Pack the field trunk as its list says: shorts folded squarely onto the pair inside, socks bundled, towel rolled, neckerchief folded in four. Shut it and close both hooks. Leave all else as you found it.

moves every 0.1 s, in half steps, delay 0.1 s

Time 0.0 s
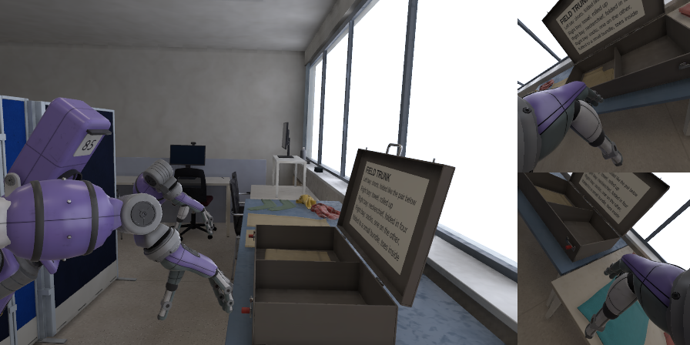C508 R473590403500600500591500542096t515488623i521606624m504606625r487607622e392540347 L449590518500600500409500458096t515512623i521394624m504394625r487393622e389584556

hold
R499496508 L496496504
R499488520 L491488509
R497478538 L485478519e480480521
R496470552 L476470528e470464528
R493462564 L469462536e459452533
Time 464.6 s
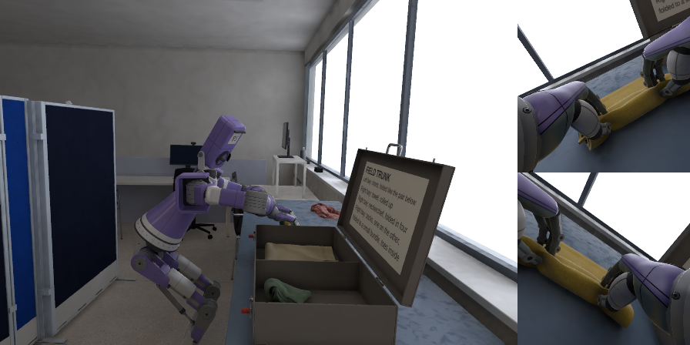C508 R545634663528596504596471502011t516538623i521564625m504563625r487561622e500578587 L544634697528592473406532511012t516464623i521438625m504435625r487438622e477603783

R510486499499500510500i500494498m500497499e500478500 L510488501499500510500m500503499
R514480499499500512500r500498500e500472500 L514482499499500512500
R516476499499500516500 L516476499499500516500r500502499
R518474499499500518500 L518472499499500518500i500505499
R522474500499500518500 L520474499501500518500m500502500
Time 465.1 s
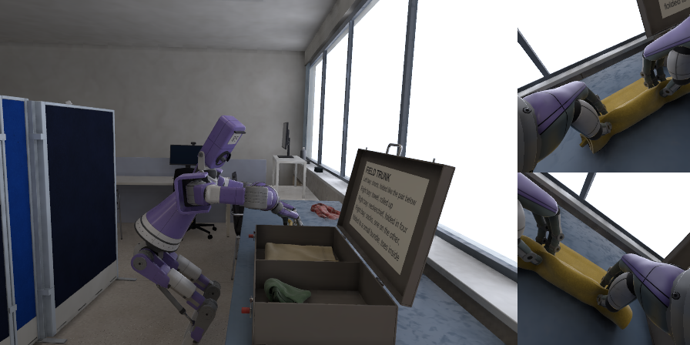C508 R548630663517598503598483502009t515538623i521562625m504562624r487559622e500573587 L547630697518595473403521511011t517463623i521438625m504437624r487440622e481600781

R524476500501500520500 L524476498501502520500
R526482500500500522500t501506498 L526482498498502522500
R528486500498500524500 L528486500498500524500t499493498m500502499r500501500
R530486500498500526500 L530486500500500526500
R532486500500500526500 L532488500500500526500i500505499
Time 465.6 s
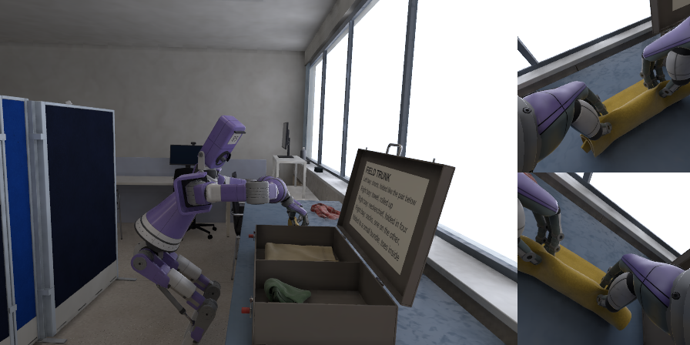C508 R554625663497600503600503502009t515538623i521562624m504562624r487558622e501568590 L553625697498596472401501511010t516464623i521439625m504438624r487441622e488594777

R532492500500500524500 L534492500500500524500
R534494500498500524500e515492535 L534494500498498524500r500501500
R534498498498500524500 L534498500498500524500t500492498m500502500
R534500498500500524500 L536500501500500524500
R532506500500500522500 L534506500500500524500
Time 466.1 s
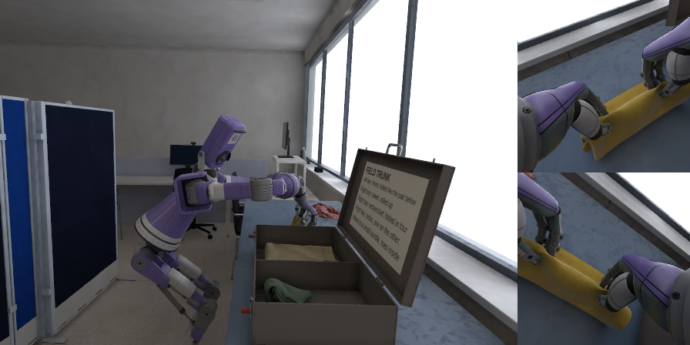C508 R561623663474596502596526502009t516538623i521561624m504562624r487558622e505567598 L561623697476593471403478512010t516464624i521440625m504438624r487442622e496590767

R534506500498500522500 L534504500500500522500t500491497i500505498m500502499r501502500
R532508500498500522500 L534506500500500522500
R530508500498500522500 L532508500500500522500i500505499
R528512500499500520500 L528512500499500520500r500501500
R528518500499500518500 L526516500499498518500
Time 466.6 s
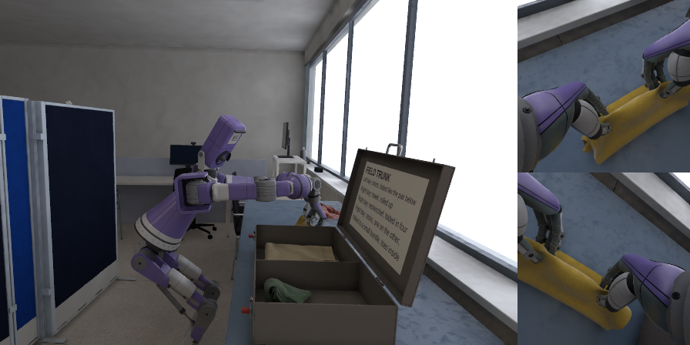C508 R569624663454589502589546502009t516538623i521561624m504562624r487558622e510570612 L569624697456585471410458512009t516464624i521440625m504439624r488443622e504587753

R526520500499500514500 L524518500501498514500
R520518499499500512500 L520518499501500512500m500502500
R514514499499500510500 L514516501501500510500
R508510499500502506500 L510510501502500506500
R504506500498502502500 L506504500500500502500
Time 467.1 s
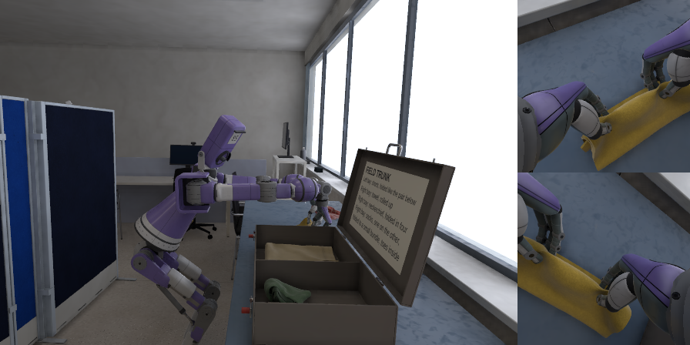C508 R574629663443582502582557503009t516538623i521561624m504562624r487558622e512574631 L574629697446579471416447512009t516464624i521440625m504439625r488443622e508584737

Lt500490497
hold
Li499505498
Lm501503499r500501500
R502500498500500502500
R500498498 L498500500
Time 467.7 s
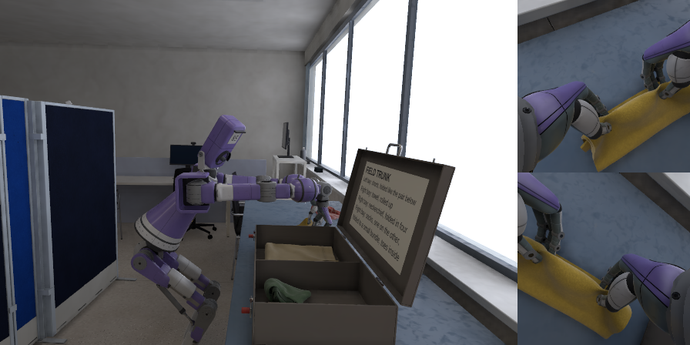C508 R574629663443582502582557502009t516538623i521561624m504561624r487558622e512575635 L574629697446579471416447512009t516464624i521440625m504439625r488443622e509583735

R496494502 L496496500i500506499
R494490500500500498500 L492490499
R490486499 L490486499502500500500
R484482499 L486484501
R480482501502500500500 L480482501
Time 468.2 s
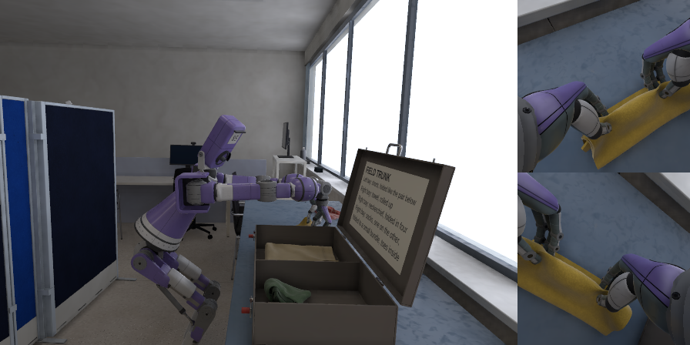C508 R573627662443582502582557502009t516538623i521561624m504561624r487558622e512574631 L573627697446579471416447512009t516464624i521441625m505440625r488444622e508583738

R476486500 L476486502
R474494500502500506500 L474494500500500506500
R474502500499500510500 L474502500499500510500
R476510500499500512500 L476510500499500512500e495502514
R480512501499500512500e500504500 L480514501499500512500
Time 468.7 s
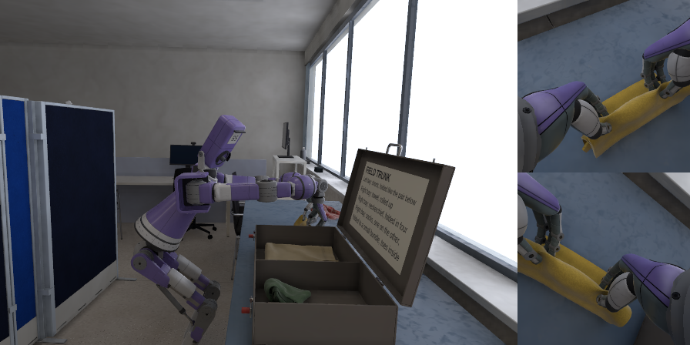C508 R566625663440580502580560502009t516538623i521561624m504561624r487558622e511572622 L567625697443577471418444511009t516464624i521441625m505440625r488444622e507585745

R490516499501500512500e501504514 L490516501499500512500
R498518500501500510500 L496518500499500510500
R500516500499500508500 L500516500499500508500
R500510500 L500510500
R500504500500500502500 L500504500
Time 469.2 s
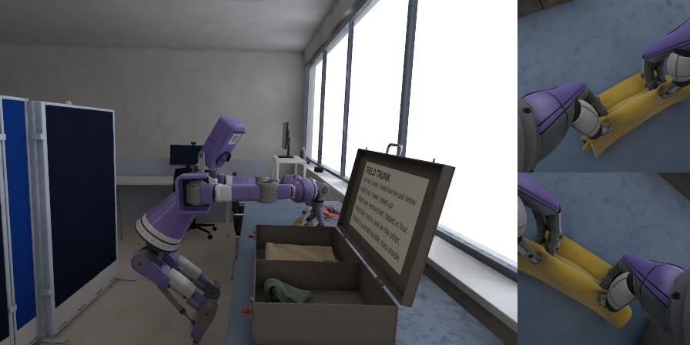C508 R564628663433574502574567502009t516538623i521561624m504561624r487558622e512574625 L564629697437572471423437511009t516464624i521441625m505440625r488444622e507586743

hold
hold
hold
R502500500500500496500 L500498502501500492500
R506498500499500490500 L502498504501500484500t500494498i500503499m500502500r500499500
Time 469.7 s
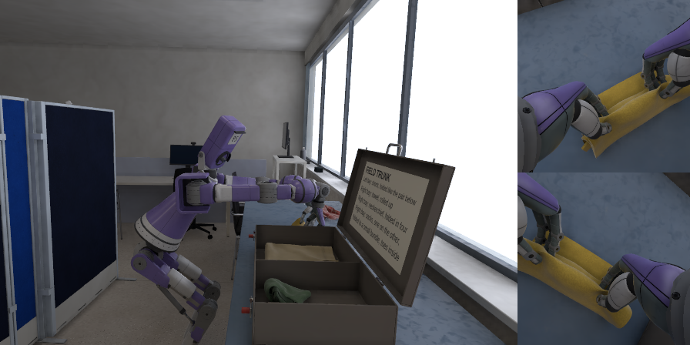C508 R564629663432574502574567502009t516538623i521561624m504561624r487558622e512575626 L564629697436571471424436511009t516464624i521441625m505440624r488444622e507586743

R506496500499500482500 L502496504502500478500t500499500i500501500m499501501r500497500
R502496500500500474500 L502496502502500474500t499502500i500499500m499500500r500496499
R500494500502500472500 L500494500500500474500t499502500i500499500
R500494500502500472500 L500496500500500476500t499502500i500499500r500498500
R500496500502500474500 L500496500500500476500
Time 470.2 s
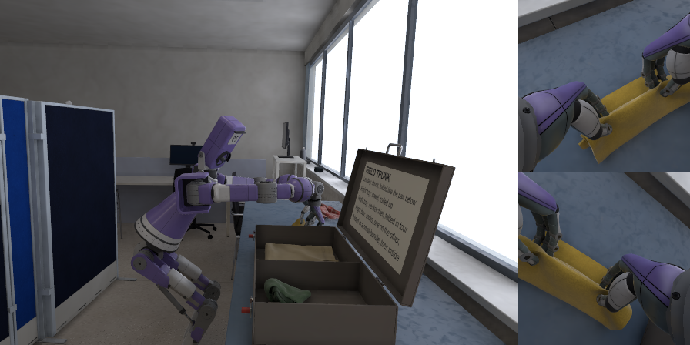C508 R565628663447585502585553502008t516538623i521561624m504562624r487558622e511572615 L565629697452583472413453511013t515467624i521439626m504439625r488440621e503588754

R500496500502500474500 L500496500500500476500i500499500m501499500r500498500
R500494500502500476500 L500496500500500478500t499500500r500499500
R500494500502500476500 L500496500500500478500t499501500m501498501r500498500
R500496500502500478500t500502500i500497500m500499500r500501500 L502496500501500480500m500499500r500499500
R500498500500500478500t500496501i500499500m500500501r500503500e490490475 L502496500501500480500i500499500r500499500
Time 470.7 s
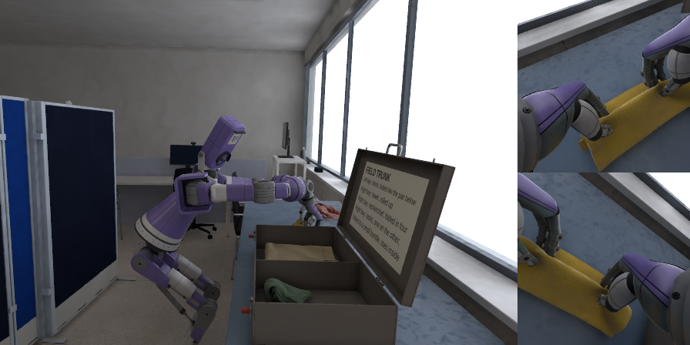C508 R566627663468595503595532503008t516539622i521562625m504562624r487558622e508570604 L566628698471591472404473511016t515469625i521438626m504438625r488438622e499591762

R500498500499500480500t499492502i500501501m500501501r500505500 L502498500499500480500r500499500
R502496500501500480500t499491501i500503500m500503500r500506500 L502498502499500482500t500502500i500498500m500498500r500498500
R504498500501500480500t499492501 L502498500501500482500
R504496500501500480500t500496501 L504496498501500480500i500498500r500498500e489500517
R504496500501500480500t500498500i500502500m500502500r500502500 L504496500499500480500t500502500i500498500m500498500r500498500
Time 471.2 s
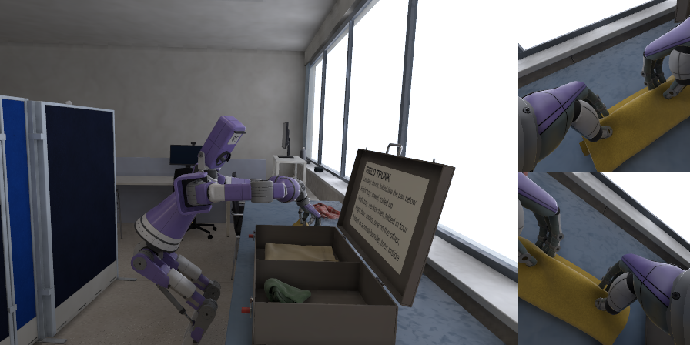C508 R567627663487599503599513503020t515529624i521564625m504564625r487565622e505569599 L567627698488595473401490511020t515471625i521436626m504436625r487435622e496592767

R504496498499500482500t500498500i500503500m500503500r500503500 L504496502499500482500r500498500
R504498500499500484500 L506496500501500484500t501503500i500497500m500497500r500497500
R506498500501500486500t500498500r500502500 L506496498501500486500t501501500i500498500m500498500r500498500
R506498500501500488500t500497500i500503500m500503500r500503500e496496494 L506498500499500486500t500503500i500496500m500497500r500497500
R504494500501500488500 L504496500499500488500t500501500i500499500m500499500r500499500
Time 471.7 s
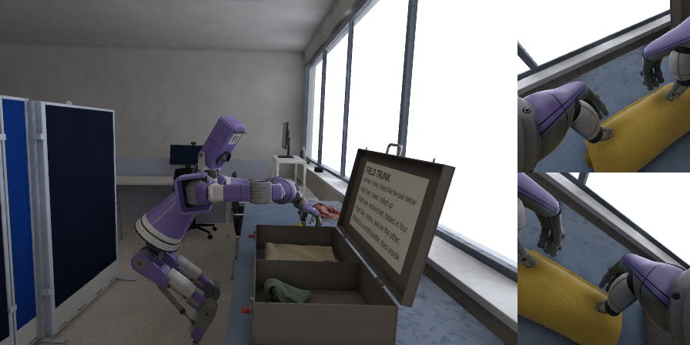C508 R569626663503600503600497503027t515526624i521568625m504568625r487568622e504570596 L569626698503596473401506511026t515474625i521433626m504432625r487432622e494593770

R500484502501500488500 L498486500501500488500t500503500i500498500m500498500r500497500
R494478500501500488500t500498500i500502500m500502500r500502500 L492476499501500488500r500499500
R490472499501500488500 L490472499501500490500i500498500m500498500r500498500
R486474499501500490500 L488474499501500490500
R480482499499500490500 L480484499499500488500t500501500
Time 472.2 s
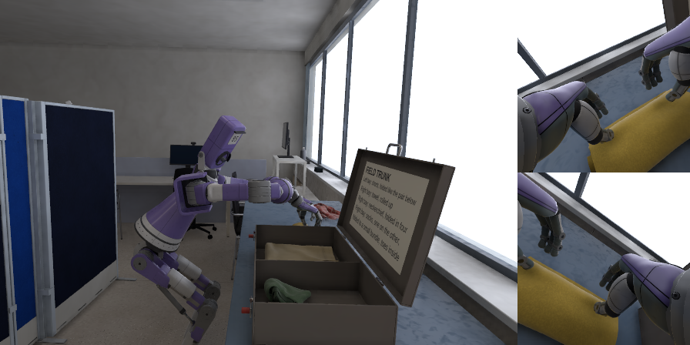C508 R569621663514599504599486503033t514523624i521571625m504571625r487572622e503568593 L568622698514595473402517511031t515476625i521430626m504430625r487429622e492593772

R470492500499500488500t501499500 L470492500499500488500t500502500i500499500m500499500r500499500
R466498500501500488500 L466498500501500488500m500499500
R466500498501500488500t500499500i500501500m500501500r500501500e491498485 L466498500501500488500i500499500m500499500r500499500
R466500498501500488500t500499500 L466498500501500488500m500499500
R464498499501500488500t500499500r500501500 L464498499501500488500t500501500i500499500m500499500r500499500e481502519
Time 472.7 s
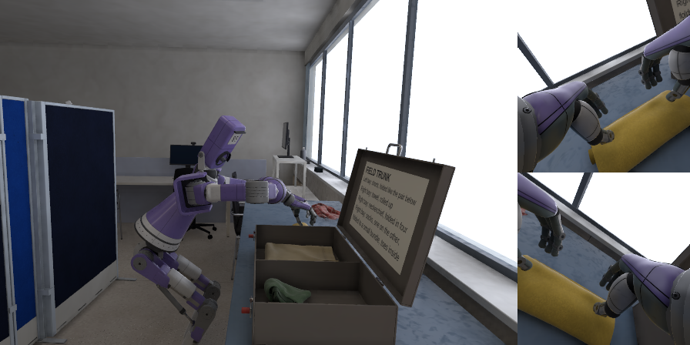C508 R562619663525597504597475502035t515522624i521572625m504572625r487572622e501568589 L561619698525593473405528511035t515478625i521428626m504428626r487428622e487595777

R466500500499500488500t500499500 L464498497501500488500
R468500500499500490500 L466498498501500490500
R480500501500500494500 L480500499500500494500
L494500500
hold
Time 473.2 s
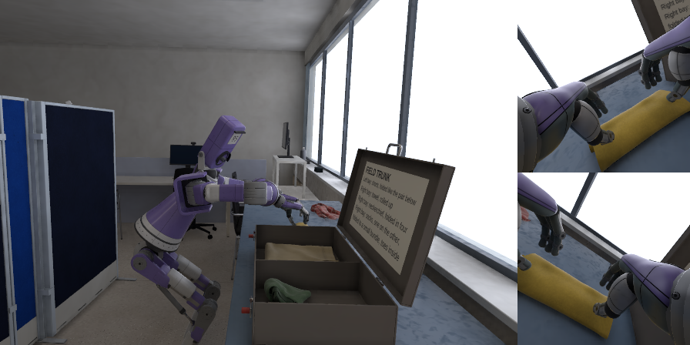C508 R554618663534594504594465503036t515521624i521572625m503573625r487573622e499569587 L554618697534590474408537511036t515479625i521427626m504427626r487427622e483596781

hold
R520504499499500514500t500497500i500503500m501503500r500503500 L520504501499500514500t500502500i500498500m500498500r500498500
R540508501498500528500t500492500i500508500m501508500r500508500 L538510503498502528500t500507500i500493500m500493500r500493500
R548522501500500532500 L542522501498502532500t500508500i500492500m500492500r500492500
R540534503500500528500t500498500i500501500m500501500r500501500e514498525 L534534500498500526500t500501500i500499500m500499500r500499500
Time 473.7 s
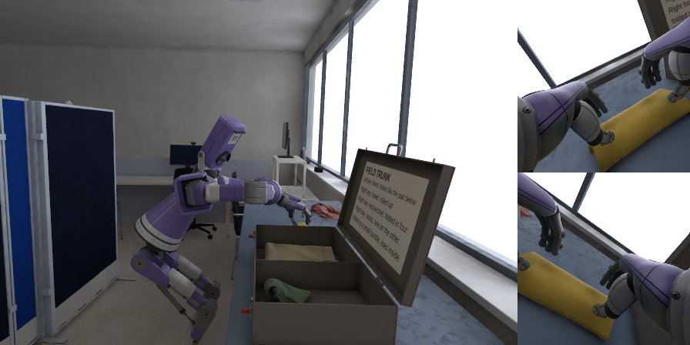C508 R558619663525597504597475503042t515518624i521575625m504576625r487576622e500568588 L557620698524593473405528511041t515481625i521425626m504425626r487425622e485595779

R520536501501500512500t500498500i500501500m500501500r500501500 L518536499499500512500t500502500i500498500m500498500r500498500
R506532500500500496500t500499500 L506534500500500498500
R498530498501500490500 L498530502501500490500
R496528500501500488500 L496530500501500488500
R496530500501500488500 L498530500501500488500e487516507
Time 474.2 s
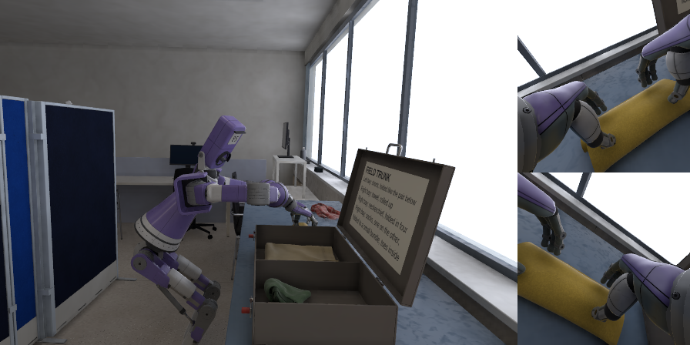C508 R563628663516599504599484503051t515514624i522579625m504580625r487580622e502571591 L561628698516595473403520511051t515486625i521420626m504420626r487420622e487597776

R498528500501500490500t500503500i499498500m500497500r500498500 L498528500501500490500t500498500i500503500m500503500r500503500
R498520500t500504500m500499500r500494500 L498518500500500494500t501495499m500502499r500506500
R500508500t501509499i500495500m500498500 Lt501491499i500505499m500503499r500506500
Rt501512498i500493499m500497499r500495500 Lt501488498i499507499m500504499r500505500
Rt501511498i500493499m500496499r500497500 L502502500500500502500t500490499m500504500r500504500
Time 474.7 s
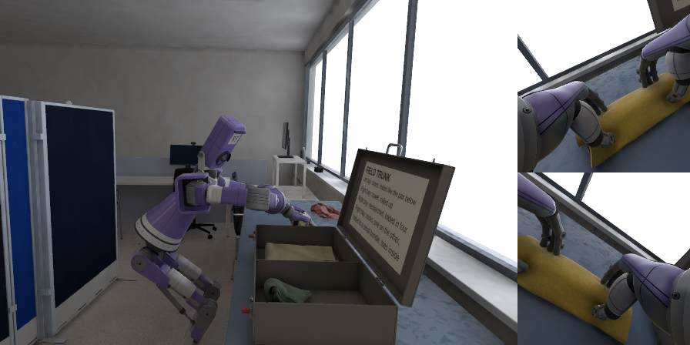C508 R562634663523597504597477503045t515518624i521577625m504578625r487576622e502575590 L561633697523594473404527512044t515481624i521423626m504422625r487424622e485601777

R502500500500500502500t500509499i500494500m500495500r500496500 Lt500492499i500505500m500504500r500504500
Ri500495500r500496500 L502502500500500502500t500494499i500505499m500504500r500504500
R500502500500500502500t500505500m500496500r500496500 Lt500494499i500505499m500505499r500504500
R500502500500500502500t500506499i500495499m500496499r500496500 L502504502500498504500i500505499r500504500
R502502500500500504500t500506499i500494499m500495499r500496500 Lt500495500m500504500r500504500
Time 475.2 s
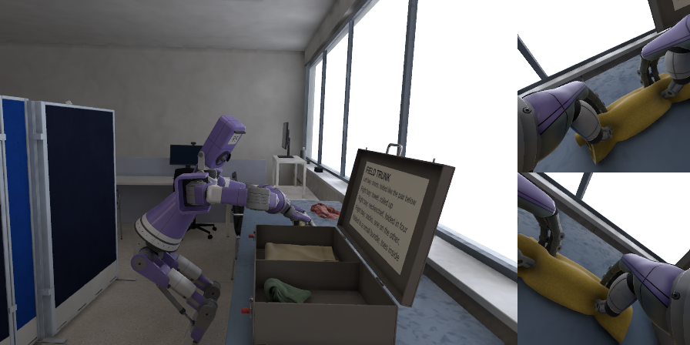C508 R563634663522598504598478503029t516528623i521570625m504573625r487570622e502575591 L561634697522594473404526512026t516470623i521431624m504428624r487429622e485601777

Rt500506499r501496500 L502502500500500504500i500503500
R502502500500500504500t500506499 Lt499495499i500503500m500503500r500504499
Ri500495499m500497500r500497499 L502502500500500504500t499495499i500504500m500503500r500505499
Rt500506499 Lt499495499m500503500
Rt500507498m500497500r500497499 Lt499495499i500504500m500503500r500504500
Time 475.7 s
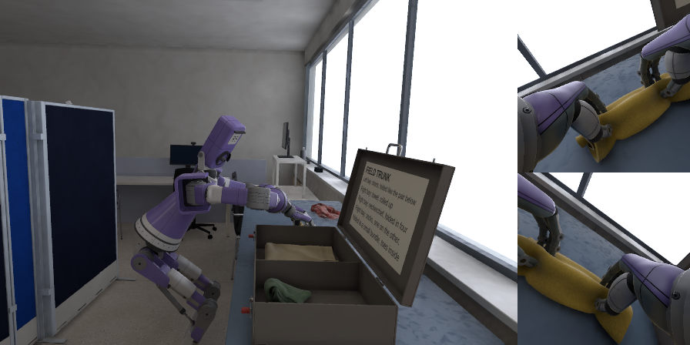C508 R563634663519598504598481503023t516530623i521568625m504569624r488566622e502575591 L561634697519594473403523511019t517468623i521434624m504432624r487433622e486600776

Ri499495499 L500502502t499494499m500503500r500504500
Rm500497499 Li500504499
Ri500494499r500498500 Lt499493499i500504499m500503500r500505499
Lt499493498i500505499m500504499
Ri500495499m500497500
Rt500507499 Lt499493498i500505499r500504499
hold
Ri500495499r500498500
Rt500508498i500494499m500497499r500497500 Li499505499m500503500
Rm500496499 Lr500504500
R500498500500502504500 L500500500500500502500t499492498
R500492500500502506500t500509498 L500494500500500504500i500506499m500503499
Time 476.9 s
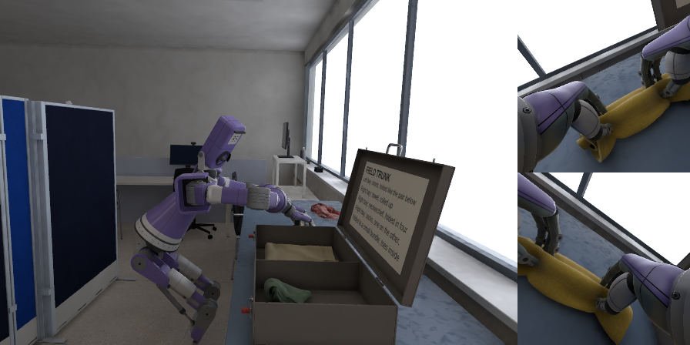C508 R563634663519598504598481503020t516531624i521565625m504567625r487563622e502574591 L561634697519594472403522511015t517466623i521437625m504436625r487437622e486600776

R500484500499500508500i499494499 L500484502501500508500r500504499
R500476500499500512500r500498499e500472504 L498476502501500512500t499491497m500504499
R498468500499500516500m500496499r500497499 L498470500501498516500i500506498r500503499
R496466500499500520500t500509497i500494498 L496466500499498520500
R492468499498500522500 L492468499498500522500r500502500
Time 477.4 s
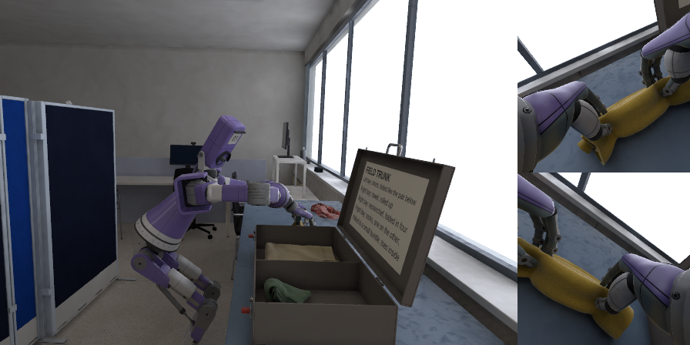C508 R562629663510599503599490502018t516532624i521564625m504565625r487562622e502570592 L561629698511596473402514511013t516466624i521438625m504438625r487441622e488596775

R490472499498500524500 L488472499500500524500
R488476499498500526500 L486474499500500526500
R486478499500500526500 L486478499500500526500t500490497
R484484499500500526500 L484484501500500526500
R480490499498500526500 L480490501500500526500
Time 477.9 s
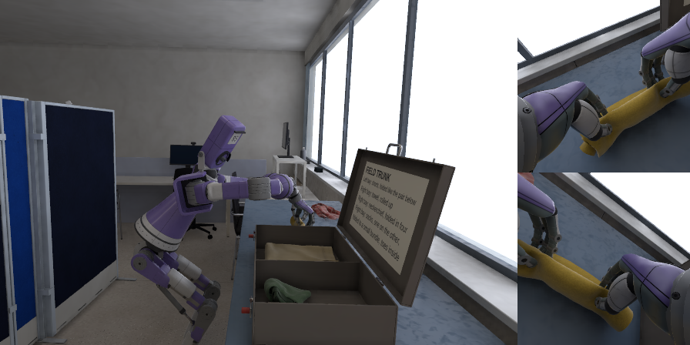C508 R558622663488599503599512502017t517532624i521563625m504564625r487561621e503565594 L557622697490596472401492510013t516466624i521439625m504438625r487442622e492590772

R478496500498500524500 L478498500498500524500e509486493
R480502499499500520500 L480502499498500522500
R486504499501500516500 L484502499499500518500
R490504499499500512500 L490502499499500512500
R494502500499500508500 L494502502502502506500
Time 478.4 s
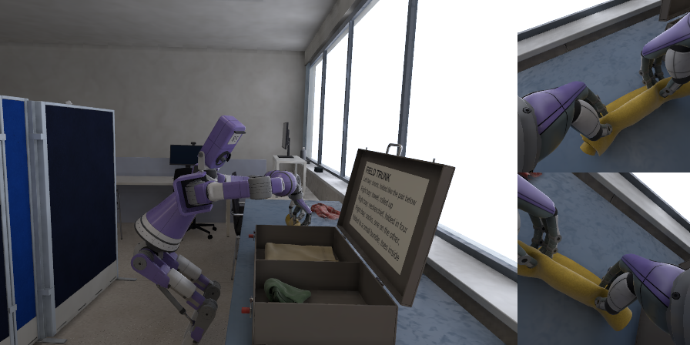C508 R553621663469595502595531502016t517532623i521563625m504564625r487560621e504565596 L551621697470591472404472511013t516467624i521439625m504438625r487442622e494588770

hold
L500500500500500502500
hold
hold
hold
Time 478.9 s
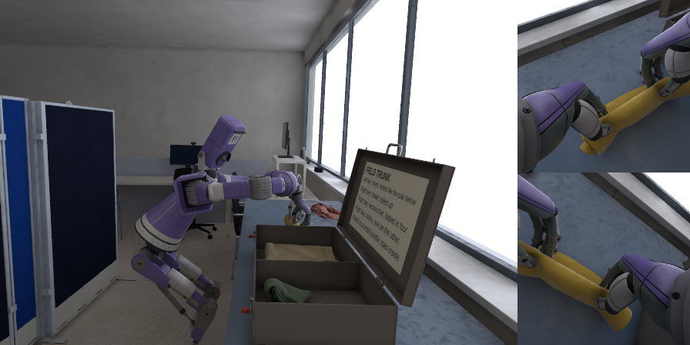C508 R552621663465594502594535502016t517532623i521563625m504564625r487560621e504565597 L550621697467590472406469511013t516467624i521439625m504438625r487442622e495588770

R498504500500500502500 L500504500
R496508500500500504500 L498508500500500504500
R494514500500500506500e502498502 L496514502500500506500
R496518500499500508500 L496516502499500508500
R504518500501500512500 L502518500499500514500
R510518501501500516500 L510516499499500518500
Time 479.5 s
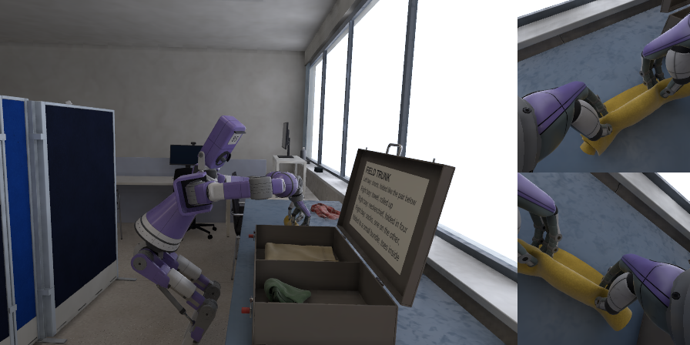C508 R551624663462592502592538502016t517532623i521563625m504564625r487560621e505565598 L549624697464589472407466511013t516467624i521439625m504438625r487442622e495589770

R518512501501500520500 L518514499501500520500
R522510502499500520500 L522508502501500520500
R526508500499500520500 L524508502501500520500
R526510500499500520500 L526510502501500518500
R524514500499500520500 L526512500499500518500
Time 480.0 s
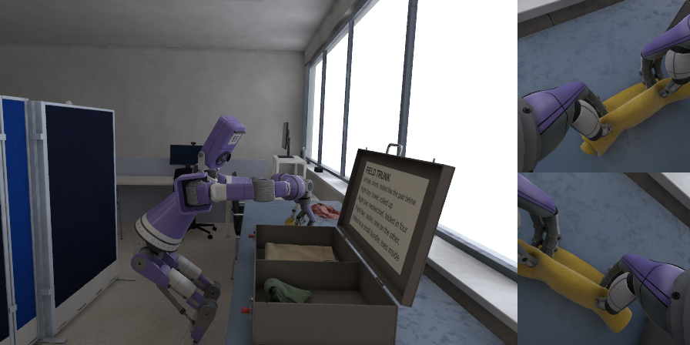C508 R555627663446584502584554502016t517533623i521563625m504564625r487560621e508569606 L553627697449581471414450511013t516466624i521439625m504438625r487442622e500589762

R524514500499500518500 L524514500499500520500
R522514502499500516500 L520514501501500518500
R518512501499500514500 L516512501501500514500
R512510501499500510500 L512508501501500510500
R508506501500500506500 L508506501500500506500
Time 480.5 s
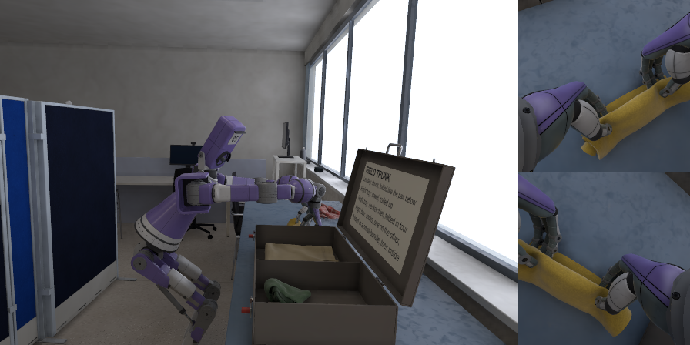C508 R560630663433574502574567502016t517533623i521563625m504564625r487560621e511574620 L559630697436571471424437511012t516466624i521439625m504438625r487442622e505588750

R504502498500500504500
hold
R500500500
hold
L502500500
